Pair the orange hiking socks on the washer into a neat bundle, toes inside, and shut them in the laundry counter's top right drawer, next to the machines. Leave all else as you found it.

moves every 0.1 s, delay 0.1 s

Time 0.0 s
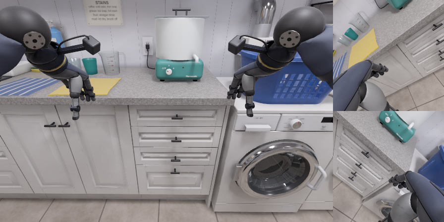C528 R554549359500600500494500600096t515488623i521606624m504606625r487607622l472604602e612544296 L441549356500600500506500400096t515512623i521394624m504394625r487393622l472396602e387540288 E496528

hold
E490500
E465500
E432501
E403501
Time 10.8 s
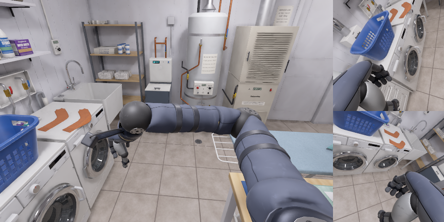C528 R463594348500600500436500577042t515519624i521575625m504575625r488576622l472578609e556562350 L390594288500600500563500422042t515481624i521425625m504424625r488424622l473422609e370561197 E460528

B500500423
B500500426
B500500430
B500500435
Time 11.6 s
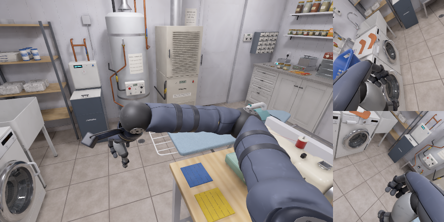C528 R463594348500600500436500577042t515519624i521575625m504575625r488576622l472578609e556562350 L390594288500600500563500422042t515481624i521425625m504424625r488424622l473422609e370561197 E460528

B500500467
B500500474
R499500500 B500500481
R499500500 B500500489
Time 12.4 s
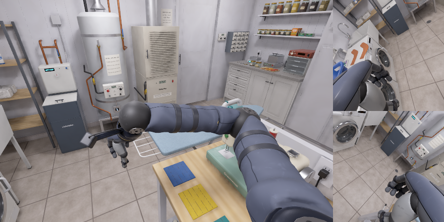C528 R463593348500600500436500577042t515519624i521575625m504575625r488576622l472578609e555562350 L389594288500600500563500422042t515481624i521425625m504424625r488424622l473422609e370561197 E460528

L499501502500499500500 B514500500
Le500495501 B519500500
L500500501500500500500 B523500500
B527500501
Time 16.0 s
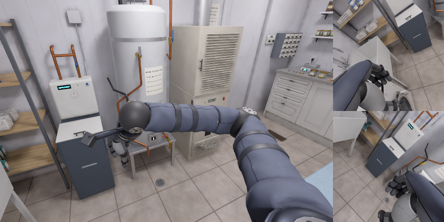C528 R463593348500600500436500577042t515519624i521575625m504575625r488576622l472578609e556562350 L389593288500600500563500423042t515481624i521425625m504424625r488424622l473422609e370559196 E460528

B563500500
B561500500
B558500500
B555500500
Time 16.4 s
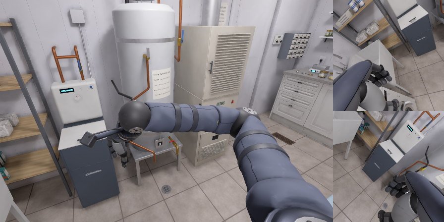C528 R463593348500600500436500577042t515519624i521575625m504575625r488576622l472578609e556562350 L389593287500600500563500423042t515481624i521425625m504424625r488424622l473422609e370559196 E460528

B552500500
B549500500
B546500500
B543500500
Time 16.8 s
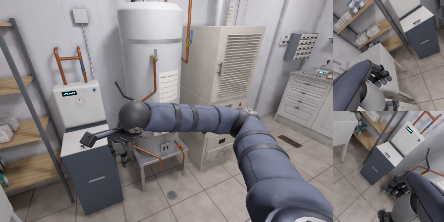C528 R463593348500600500436500577042t515519624i521575625m504575625r488576622l472578609e556562350 L389593288500600500563500423042t515481624i521425625m504424625r488424622l473422609e370559196 E460528

B539500500
B535500500
B531500500
B527500500
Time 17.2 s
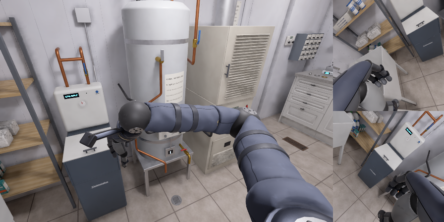C528 R463593348500600500436500577042t515519624i521575625m504575625r488576622l472578609e556562349 L389593287500600500563500423042t515481624i521425625m504424625r488424622l473422609e370559196 E460528

B524500500
B520500500
B515500500
B511500500
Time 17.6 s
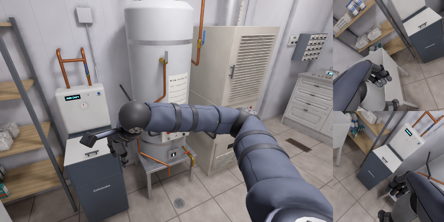C528 R463593348500600500436500577042t515519624i521575625m504575625r488576622l472578609e556562349 L389593287500600500563500423042t515481624i521425625m504424625r488424622l473422609e370559196 E460528

B507500500
hold
B502500504
B504500510
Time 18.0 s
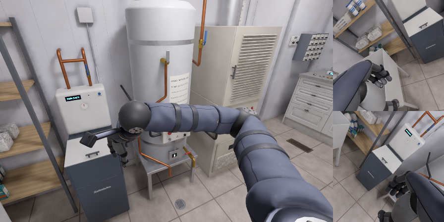C528 R463593348500600500436500577042t515519624i521575625m504575625r488576622l472578609e555562350 L389593288500600500563500423042t515481624i521425625m504424625r488424622l473422609e370559196 E460528

B506500518
B508500526
R497500500 L498501500 B511501534
B513501541
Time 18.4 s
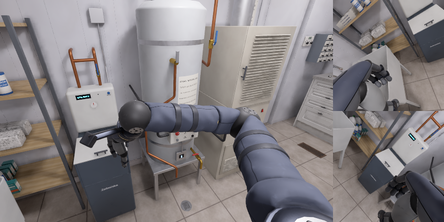C528 R463593348500600500436500577042t515519624i521575625m504575625r488576622l472578609e557562349 L389593288500600500564500423042t515481624i521425625m504424625r488424622l473422609e370559197 E460528

L499500498 B515501548
B518501554
B520501560
B521502564
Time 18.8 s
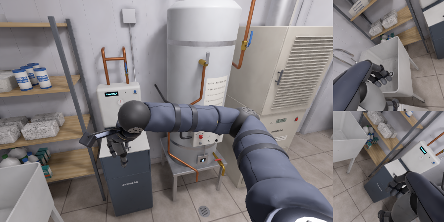C528 R462593348500600500436500577042t515519624i521575625m504575625r488576622l472578609e555562350 L389593287500600500563500423042t515481624i521425625m504424625r488424622l473422609e369559196 E460528

R498501500 B523502570
B524502573
B525502576
L499500499 B526502580
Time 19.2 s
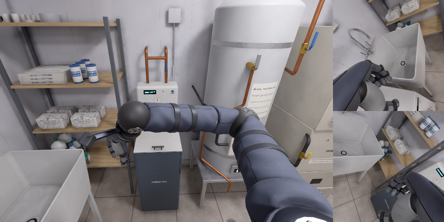C528 R462593348500600500436500577042t515519624i521575625m504575625r488576622l472578609e555562350 L389593287500600500563500423042t515481624i521425625m504424625r488424622l473422609e370559196 E460528

B527502582
B528502583
B528503584
L500500499 B528503585
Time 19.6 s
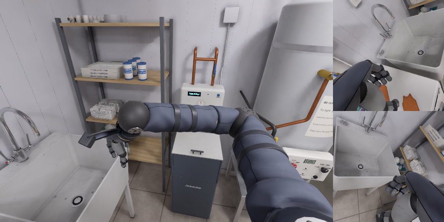C528 R462593348500600500436500577042t515519624i521575625m504575625r488576622l472578609e560562347 L389593287500600500563500423042t515481624i521425625m504424625r488424622l473422609e370559199 E460528

B527503583
R500499498 B527502580
B526502578
B525502576
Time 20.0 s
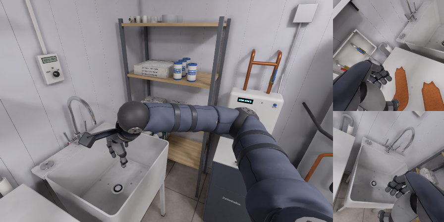C528 R462593348500600500436500577042t515519624i521575625m504575625r488576622l472578609e555562350 L389593287500600500563500423042t515481624i521425625m504424625r488424622l473422609e370559196 E460528

B524502574
B522502569
B520502563
R501499499 B519502558
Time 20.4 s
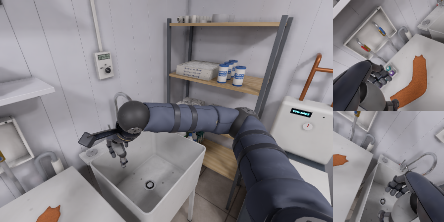C528 R462593348500600500436500577042t515519624i521575625m504575625r488576622l472578609e555562350 L389593287500600500563500423042t515481624i521425625m504424625r488424622l473422609e370559195 E460528

B517502552
B515501545
R502500500 L501500501 B512501538
B510501532
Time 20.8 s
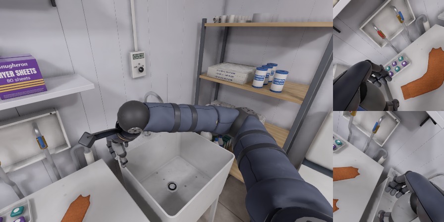C528 R462593348500600500436500577042t515519624i521575625m504575625r488576622l472578609e557562349 L389593287500600500563500423042t515481624i521425625m504424625r488424622l473422609e370559197 E460528

B508501525
B505501517
R502500500 L502499501 B502501509
L502499501
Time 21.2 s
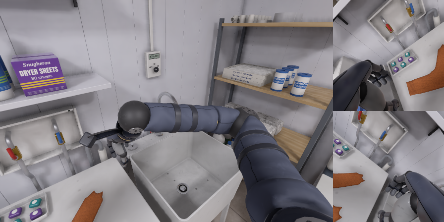C528 R463593348500600500436500577042t515519624i521575625m504575625r488576622l472578609e556562350 L390594287500600500563500423042t515481624i521425625m504424625r488424622l473422609e370559196 E460528

R502499500
hold
hold
hold
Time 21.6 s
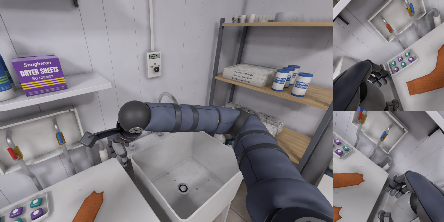C528 R463593348500600500436500577042t515519624i521575625m504575625r488576622l472578609e555562350 L389593288500600500564500423042t515481624i521425625m504424625r488424622l473422609e370559196 E460528

hold
hold
hold
B500500500 E503502
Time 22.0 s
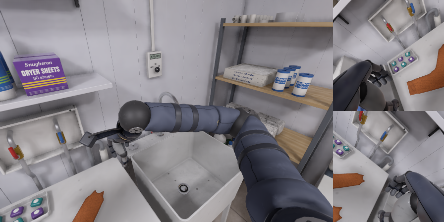C528 R463593348500600500436500577042t515519624i521575625m504575625r488576622l472578609e555562350 L389593288500600500563500423042t515481624i521425625m504424625r488424622l473422609e370559196 E460528

E521513
E551532
E584554
E609571
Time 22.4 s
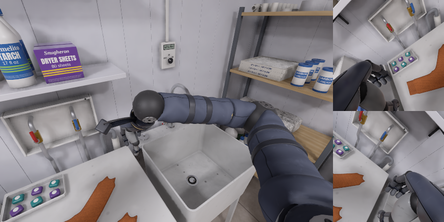C534 R483591353500600500450500587042t515519624i521575625m504575625r488576622l472578609e575560339 L401591306500600500550500413042t515481624i521425625m504424625r488424622l473422609e366557219 E470534

E617577
E607570
E579551
hold
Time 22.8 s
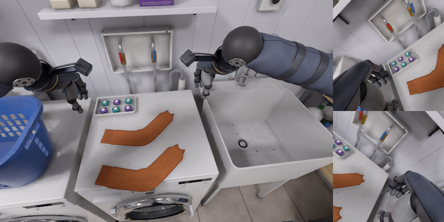C550 R535586352500600500490500599042t515519624i521575625m504575625r488576622l472578609e613555302 L440586342500600500510500401042t515481624i521425625m504424625r488424622l473422609e373552277 E494550

hold
hold
hold
hold
